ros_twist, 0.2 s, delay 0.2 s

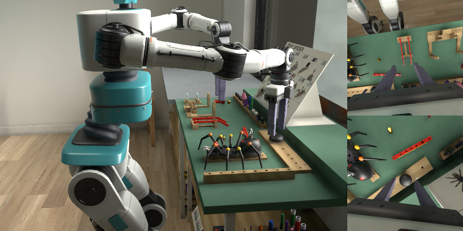R 576 -13 60, 0 0 -100, 69 72 0, 66. L 409 192 136, 0 0 -100, -2 100 0, 64. Base. Camera 161 -1146 497, 4 95 -31, 100 -5 -2

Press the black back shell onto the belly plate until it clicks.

right_twist: {linear: {x: 0.009, y: -0.001, z: -0.046}, angular: {x: 0.00, y: 0.00, z: 0.00}}
right_gripper: {position: 0.066}
left_twist: {linear: {x: 0.000, y: 0.000, z: 0.000}, angular: {x: 0.00, y: 0.00, z: 0.00}}
left_gripper: {position: 0.064}
cmd_vel: {linear: {x: 0.000, y: 0.000}, angular: {z: 0.00}}
